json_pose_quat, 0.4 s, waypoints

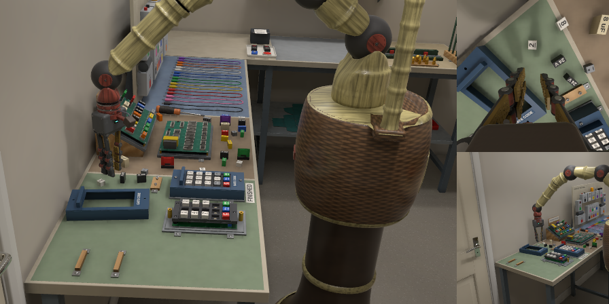R 737 184 84, -1 0 -100, -44 -90 0, 27. Base. Camera 284 1449 797, 8 -89 -44, -99 -11 5
{"arm": {"position": [0.737, 0.184, 0.084], "rotation": [0.001, 0.975, -0.224, -0.003], "gripper": 0.027}, "base": [0.000, 0.000, 0.000]}

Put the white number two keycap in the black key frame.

{"arm": {"position": [0.782, 0.156, 0.070], "rotation": [-0.001, 0.962, -0.274, 0.001]}}
